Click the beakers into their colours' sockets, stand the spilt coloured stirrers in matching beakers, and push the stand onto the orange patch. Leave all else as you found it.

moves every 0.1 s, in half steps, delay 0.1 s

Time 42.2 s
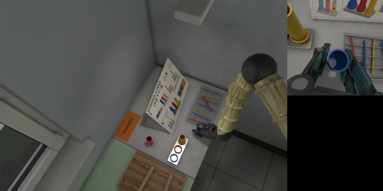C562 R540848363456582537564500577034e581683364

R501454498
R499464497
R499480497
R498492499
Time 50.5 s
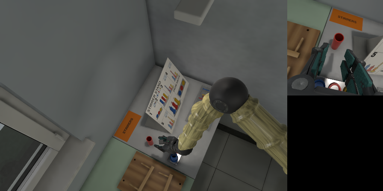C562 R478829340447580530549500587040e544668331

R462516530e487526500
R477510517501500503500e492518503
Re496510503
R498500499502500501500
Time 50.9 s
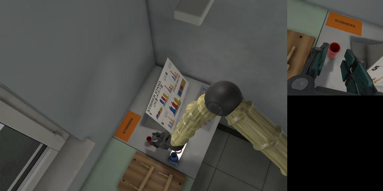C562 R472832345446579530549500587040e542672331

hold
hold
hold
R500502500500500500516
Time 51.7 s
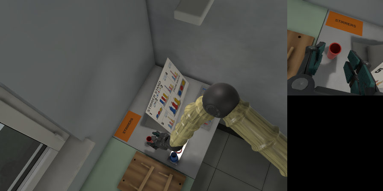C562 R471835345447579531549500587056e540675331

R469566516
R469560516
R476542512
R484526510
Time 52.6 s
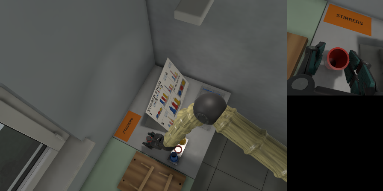C562 R463851349447579531550500587056e534692332

R500498500500500500460
R500500500500500500460
R501500498500500500460
R501500498500500500490
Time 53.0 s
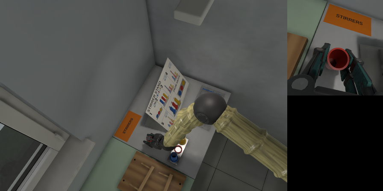C562 R463851349446579531550500587035e534692332

R500500500500500500490
R500496500500500500490
R500486500
R500472500
R501456498
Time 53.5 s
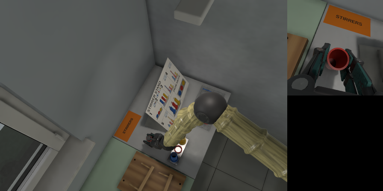C562 R463848349446579531550500587035e535689332

R501454498
R500464500
R500480500
hold
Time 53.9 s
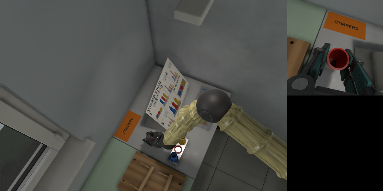C562 R463841349446579531550500587035e536682330

R498498499
hold
hold
R507494499
R517486498e515486510
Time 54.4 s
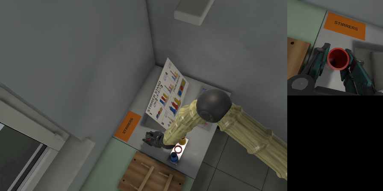C562 R463840349447579531550500587035e536682330

R535476494e528474519
R555468490e535464520
R573462486500498500500
R585462484
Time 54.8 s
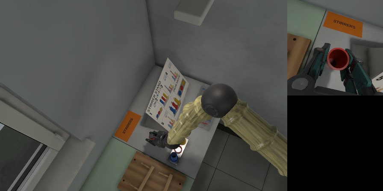C562 R470836348446579531550500587035e541677333

R593472478498498499500
R594488475498498499500
R590514470
R582534468
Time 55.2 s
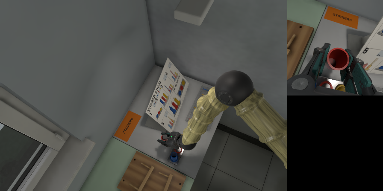C562 R492830343446579530548500588035e553669341

R565546471
R549546476
R532536483e503540520
R519524490
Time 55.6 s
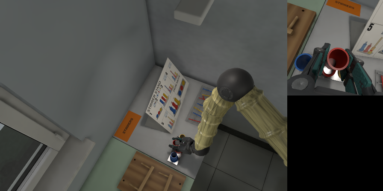C562 R505839337446579529548500588035e554678346

R508510493500498500500
hold
hold
R500500500
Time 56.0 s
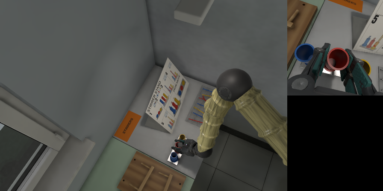C562 R506841336446579529547500588035e555680347

hold
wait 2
R500500500
hold
hold
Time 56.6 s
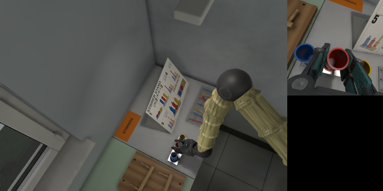C562 R506841336446579529547500588035e555680347

hold
R501504498
R501510498
R499512497
R498512499
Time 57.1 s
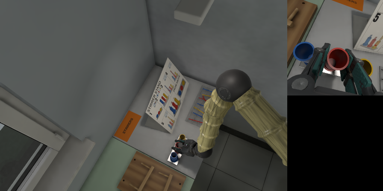C562 R506843336446579529547500588035e554682347

R500508500
hold
hold
hold
R501504498
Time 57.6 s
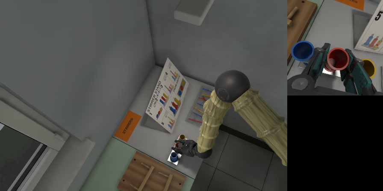C562 R506844336446579529547500588035e554683348

R501510498
R501512498
R501514498
R501514498
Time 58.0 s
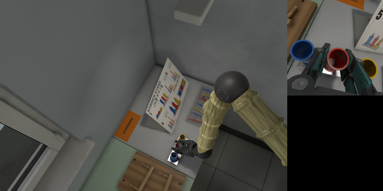C562 R506846336445578529547500588035e553684348

R501514498
R501518498
R501520498
R500516500
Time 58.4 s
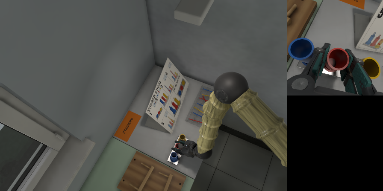C562 R506848336445578530547500588035e553687348

R500500500500500500500
hold
hold
hold
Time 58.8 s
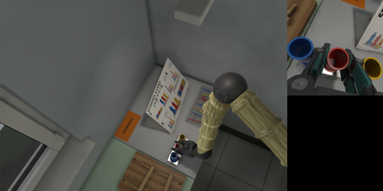C562 R506848336445578530547500588035e553686348

hold
hold
R500498500
R500496500
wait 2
R501498498
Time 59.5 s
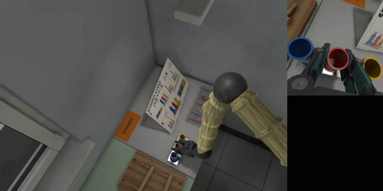C562 R506848336445578529547500588035e553686348

hold
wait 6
R500500500500500500510
R500500500500500500505
hold
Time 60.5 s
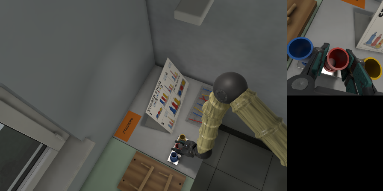C562 R506848336445578529547500588040e553686348

hold
R501496498
R505486496
R513474493
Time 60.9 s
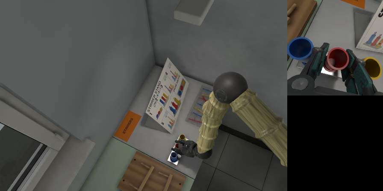C562 R506847336445578529547500588040e553686348

R525456486
R534440482
R541432478500502500500
R547434488500506500500
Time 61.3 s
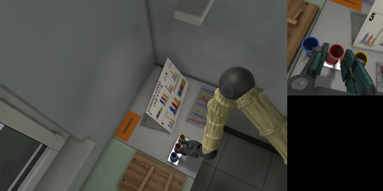C562 R513835332445578530548500588040e558674347

R555454524500518500500
R561478564502526501500e557478530
R563496587502528501500
R561506595500528500500
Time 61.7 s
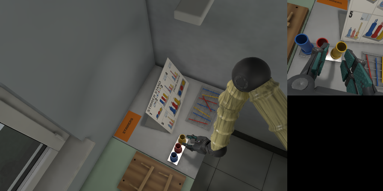C562 R526829343450578538561500579040e570668352

R556510595500526500500
R555512594502524501500
R553514593502524501500
R554516596502524501500e550512529
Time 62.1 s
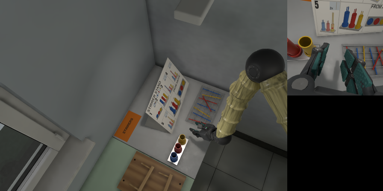C562 R538831364457577547574500567040e581670359

R552518595503524499500e549514528
R550518594503522499500e543516525
R550520594502522501500
R548524593500522500500
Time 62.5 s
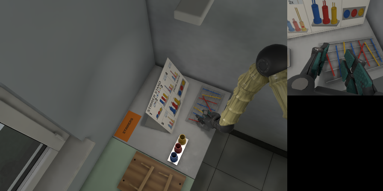C562 R548835382465577553583500555040e590673363

R548528593500524500500
R545530591503524499500
R537530580503520499500
R529528565500518500500
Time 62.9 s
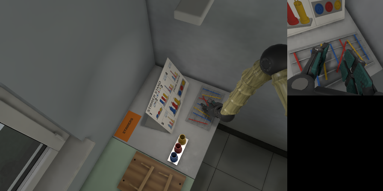C562 R558842404475577559592500539040e596680368

R520522544500514500500
R512514524
R504504509503502499500
R500500500
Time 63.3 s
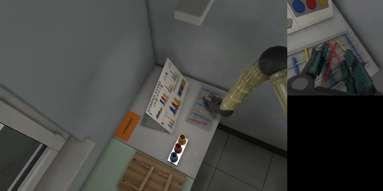C562 R562846411479577561594500533040e596684370

R499498497500502500500
hold
R498498499500500500500
hold
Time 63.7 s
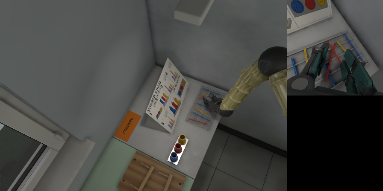C562 R561846410479577561595500532040e596684369

hold
R499498497
hold
R499498497
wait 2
R500498500500500500475
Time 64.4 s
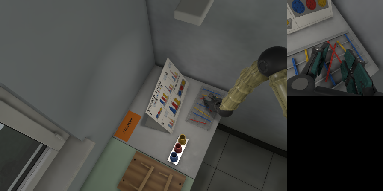C562 R561846410479577561595500533040e596683369

R498502504
R496510507
R493522514
R492532520e500534509
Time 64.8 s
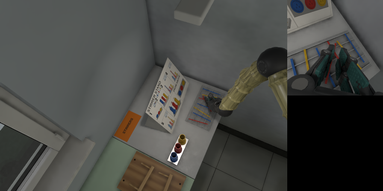C562 R560848412479577561595500533015e595686370

R493536517
R497532510
R498524504
R500514500
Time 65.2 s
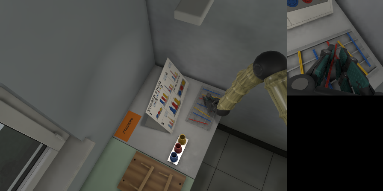C562 R559856415479577561595500533015e594693371

R501506498
hold
hold
R499500497
R499500497500500500485
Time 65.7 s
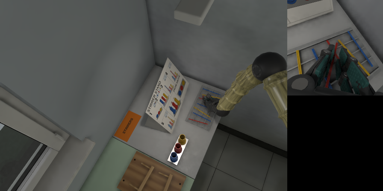C562 R559857415479577561595500533015e594694371

hold
hold
hold
R500496500
